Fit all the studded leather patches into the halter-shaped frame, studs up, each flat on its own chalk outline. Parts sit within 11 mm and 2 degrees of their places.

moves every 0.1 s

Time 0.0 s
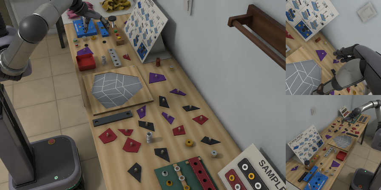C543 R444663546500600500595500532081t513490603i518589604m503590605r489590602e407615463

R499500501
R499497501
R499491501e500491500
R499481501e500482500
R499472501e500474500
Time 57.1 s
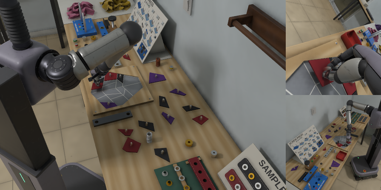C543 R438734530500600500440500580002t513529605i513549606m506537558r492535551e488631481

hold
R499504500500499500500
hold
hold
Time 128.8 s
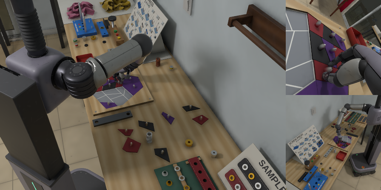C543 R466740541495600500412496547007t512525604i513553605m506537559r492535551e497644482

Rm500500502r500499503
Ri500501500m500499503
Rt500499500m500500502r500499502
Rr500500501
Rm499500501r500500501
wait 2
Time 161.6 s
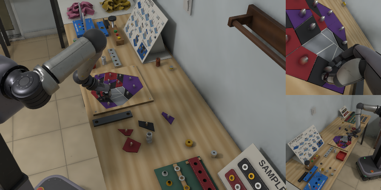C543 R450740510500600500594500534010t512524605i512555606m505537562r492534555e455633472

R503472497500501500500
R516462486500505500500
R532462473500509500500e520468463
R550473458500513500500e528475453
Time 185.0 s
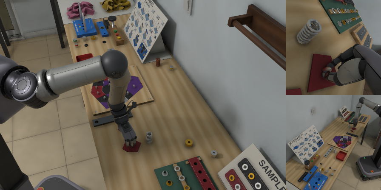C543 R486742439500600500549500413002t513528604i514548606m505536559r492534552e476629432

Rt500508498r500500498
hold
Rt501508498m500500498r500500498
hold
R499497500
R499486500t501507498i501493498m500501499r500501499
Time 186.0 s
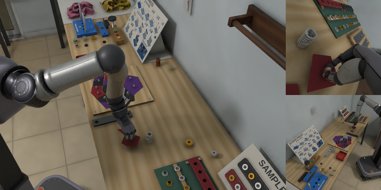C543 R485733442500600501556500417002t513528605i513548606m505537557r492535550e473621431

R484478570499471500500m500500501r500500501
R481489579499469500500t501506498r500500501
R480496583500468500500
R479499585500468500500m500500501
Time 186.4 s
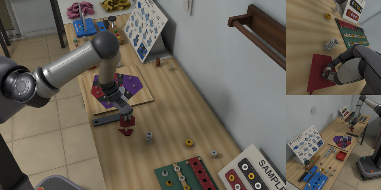C543 R480727465501600499579499439002t513528605i513549606m505537557r492535551e468618445

R478499585501468500500t500505499r500500501
R478499586501468500500i501495499
R478500584501468500500
R481507576500470500500
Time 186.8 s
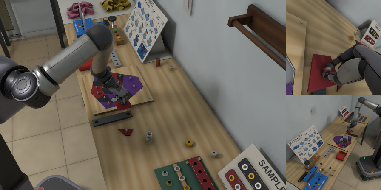C543 R474727492501600500595499469002t512528605i513549606m505537558r492535552e462621459

R483516564500474500500
R488523543500481500500
R493526523
R497519509501494500500
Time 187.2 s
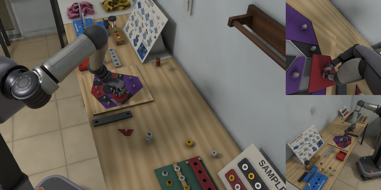C543 R469733508500600499600499492002t512528605i513549606m505537558r492535552e457628469

R499511502
hold
hold
hold
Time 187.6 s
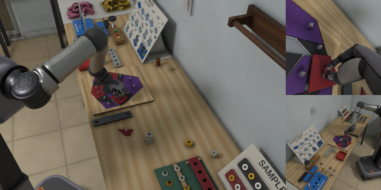C543 R469736509500600500600500495002t512528605i513549606m505537558r492535552e457630470

hold
hold
R499499499
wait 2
R499500499500503500500
R499502498500505499500
R499503498500505499500
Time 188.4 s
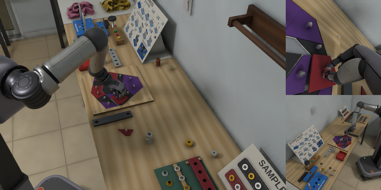C543 R469736508500600500600500493002t512528605i513549606m505537558r492535552e457630470

R499504499
R499503500
R499503500
R499503500
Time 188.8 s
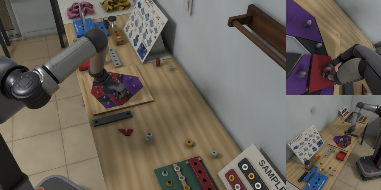C543 R469738508501600500599499490002t512528605i513549606m505537558r492535552e456632471

R499504500t502505498
R499504500
R499504500t501504499i500496499
Rt500501500i500499500
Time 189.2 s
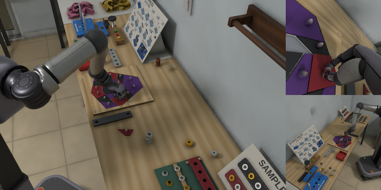C543 R469739508501600500599499490003t513528605i513549606m505537558r492535552e456633471

Rt499500500i500501500
R499500499t499498500i500502500
Rt500497500i500504500
Rt500496500i500505500
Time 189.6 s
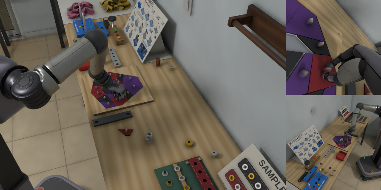C543 R469740508501600500599499490006t512526605i513551606m505537558r492535552e456633471

Ri499506499m500500502r500499502
Rt500499500i499503499
Rm500500502r500499503
Rt500501500m500500502r500500502
Ri500499500
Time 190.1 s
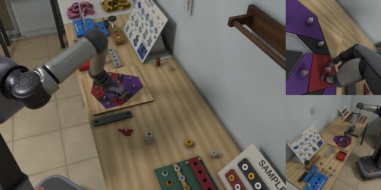C543 R469740508501600500599499490010t512524605i513555605m505537561r492534555e456633471

hold
Rm500500501
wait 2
R499486500500502501500
R500473496500504501500
R503463480500513501500
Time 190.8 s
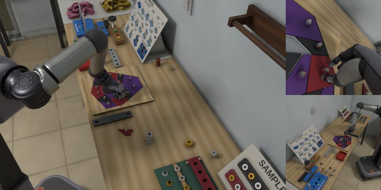C543 R470737508501600500599499488009t512524605i513554605m505537562r492534555e457631470

R506463460500522501500
R510473439499531500500
R513484424499536500500
R515493416499538500500
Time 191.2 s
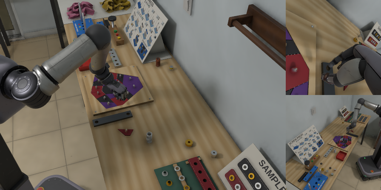C543 R473728493500600500592500462009t512524605i513554605m505537562r492534555e461622461

R514498414500539500500
R513504419500536500500
R510511429499533500500
R507517447499527500500
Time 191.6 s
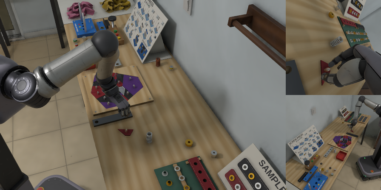C543 R478728467500600500570501429009t512524605i513554605m505537562r492534555e469621447

R504520466499521500500
R502516482
R501510492
hold
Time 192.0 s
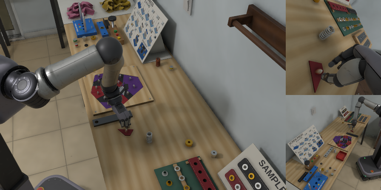C543 R479734458500600500556500417009t512524605i513554605m505537562r492534555e471625444

hold
hold
R499499500
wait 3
R499499501
hold
hold
R499510501
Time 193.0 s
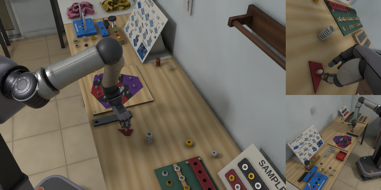C543 R479734458500600500556500417009t512524605i513554605m505537562r492534555e471625444

R499520500500500499500
R499524500
R500520500
R499512500
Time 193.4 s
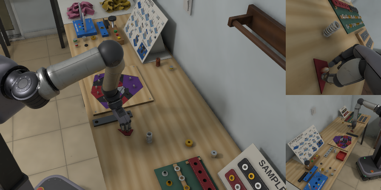C543 R479740458500600499556499417009t512524605i513554605m505537562r492534555e472630447

hold
hold
Rt500506500i500495500
Rt500507500
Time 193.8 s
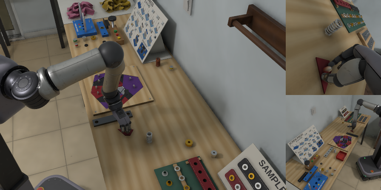C543 R479742458500600500556499417008t512525605i513553606m505537562r492534555e472631448

Rt500507500i501494500
Rt500507500i501494500
Rt501505498i501495498
Rt501508497i501492497m500500497r500500498
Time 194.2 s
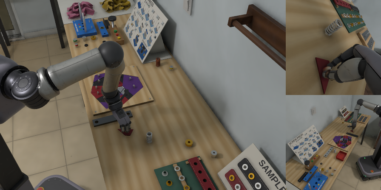C543 R479742458500600500556499417002t512529606i513550606m505537562r492534555e472631448

hold
Rr500500497
Rm500500497
hold
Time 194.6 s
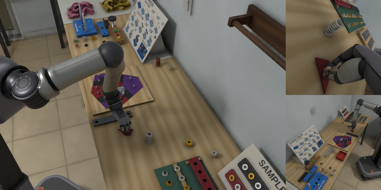C543 R479742458500600500556499417001t513530605i513550606m505537559r492534552e472631448

Rt501507498m500500497r500500498
hold
hold
R499486500t501506498i501494498m500500499r500501498
R499474502500496500500i501495498r500501499
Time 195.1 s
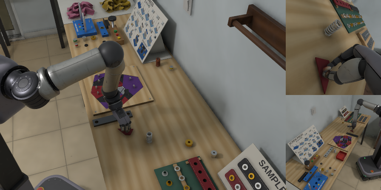C543 R479740458500600500556499417002t513529605i513549606m506537556r492535550e472631448

R498464510500486500500t501505498
R496463520500473500500t500505499m500500501r500500501
R495469533500463500500t500504499i500496499
R493477543500457500500r500500501
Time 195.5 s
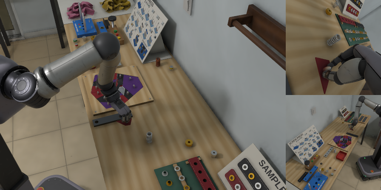C543 R478730465500600500577500436002t512529605i513550605m506537557r492535550e469621446

R493486550500454500500m500500501r500500501
R492492554500453500500e488493519
R492497555500452500500e489497518
R491498556500452500500m500500501r500500501e490499517
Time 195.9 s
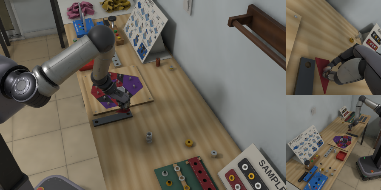C543 R476727481500600500598500481002t512529605i513550606m506537557r492535551e465618452

R491499556500452499500
R492499556500452499500
R492499556500452500500
R491499556500452500500
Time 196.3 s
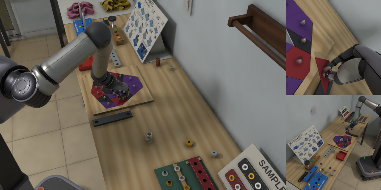C543 R474727499500600499595500533002t512529605i513550606m506537558r492535552e462618457

R491499555500453500500
R491499555500453500500
R492500555500453500500
R492501554501453500500
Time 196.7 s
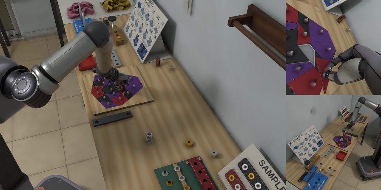C543 R471728516500600499566500575002t512529605i513550606m506537558r492535552e460619460

R493507549501455500500
R494515540501460500500
R497522526500471500500
R499525513500483500500
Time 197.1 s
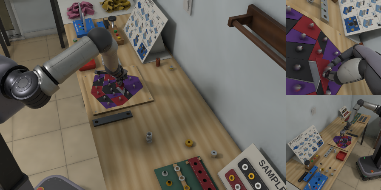C543 R470732528501600500531500595002t512529605i513550606m506537558r492535552e461626463

R500519504500492500500
R499511501
hold
hold
